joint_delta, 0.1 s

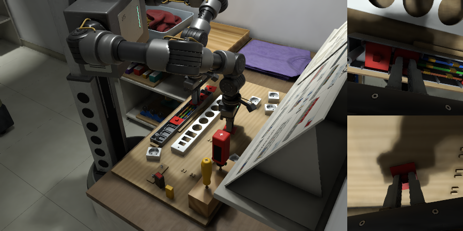R joints 97 16 -122 86 -60 9 -10, 566 -169 795, 0 0 -100, -17 -99 0, 14. L joints 95 -9 -109 100 -70 1 -2, 402 -45 813, 0 0 -100, -35 -94 0, 11. Torso joints 673. Base. Camera 664 -1133 1659, -25 73 -64, 96 27 -7

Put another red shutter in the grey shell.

R500500500500500500500486 L500500500500500500500489 B500500500
